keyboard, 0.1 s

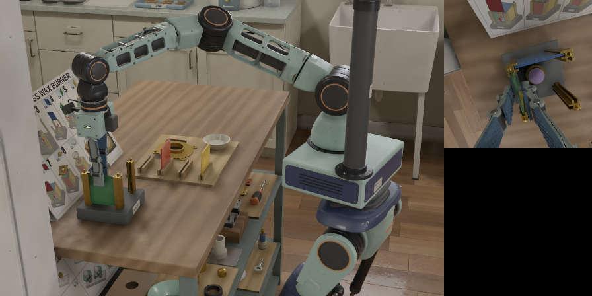R -311 758 1486, 0 100 0, 24 0 97, 18. Base. Camera 882, -1 42 91, 100 1 0

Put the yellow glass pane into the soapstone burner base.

> d1 r12
